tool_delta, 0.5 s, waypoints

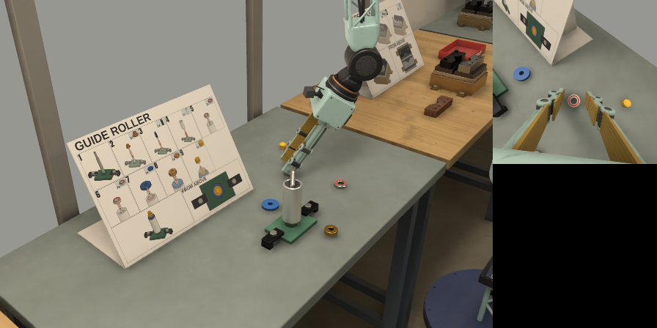R 112 774 1298, -51 86 0, 1 0 100, 54. Camera 816, -1 52 86, 100 1 0

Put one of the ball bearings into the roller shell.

R497499508500500500500
